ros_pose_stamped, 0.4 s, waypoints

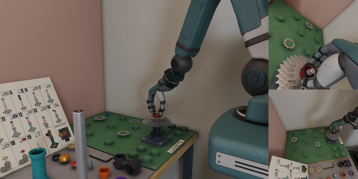R 448 -125 131, 2 0 -100, 94 -35 2, 36, tips 15 21 125, 21 71 125, 4 71 125. Base. Camera 4 632 405, 58 -79 -20, -81 -59 -1
pose: {position: {x: 0.4479, y: -0.1253, z: 0.1314}, orientation: {x: 0.821, y: 0.571, z: 0.007, w: 0.007}}
gripper: {position: 0.0355}
thumb: {thumb_x: 0.0153, thumb_y: 0.0208, thumb_z: 0.1246}
index: {index_x: 0.0209, index_y: 0.0713, index_z: 0.1248}
middle: {middle_x: 0.0037, middle_y: 0.0713, middle_z: 0.1253}
base: {forward: 0.0000, left: 0.0000, turn_left: 0.000}

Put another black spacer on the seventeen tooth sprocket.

pose: {position: {x: 0.4476, y: -0.1249, z: 0.1241}, orientation: {x: 0.821, y: 0.571, z: 0.007, w: 0.006}}
gripper: {position: 0.0204}
thumb: {thumb_x: 0.0155, thumb_y: 0.0267, thumb_z: 0.1233}
index: {index_x: 0.0208, index_y: 0.0683, index_z: 0.1243}
middle: {middle_x: 0.0038, middle_y: 0.0691, middle_z: 0.1248}
